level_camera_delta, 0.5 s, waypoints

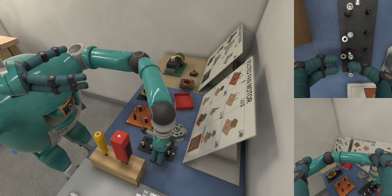R -196 174 334, 82 9 57, 55 16 -82, 126, tips 0 -75 146, 12 74 147, -12 74 147. L 25 562 308, 0 100 0, 51 0 86, 15, tips 0 17 130, 12 -16 130, -12 -16 131. Base. Camera 1387, -4 66 75, 100 6 0

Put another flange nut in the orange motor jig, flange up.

R500500500 L500518501500500500501t500500500i500500500m500500500 B500500500
